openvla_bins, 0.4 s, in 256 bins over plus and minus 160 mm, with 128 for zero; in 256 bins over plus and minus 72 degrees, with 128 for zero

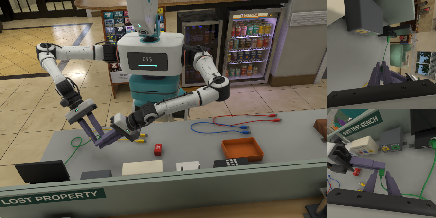R -274 129 973, 54 84 7, -82 51 26, 31. L -266 147 950, -81 51 28, -56 -56 -61, 10. Base. Camera 762, -5 -81 -59

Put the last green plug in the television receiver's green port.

128 128 128 128 128 128 1 128 128 128 128 128 128 55 128 128 128
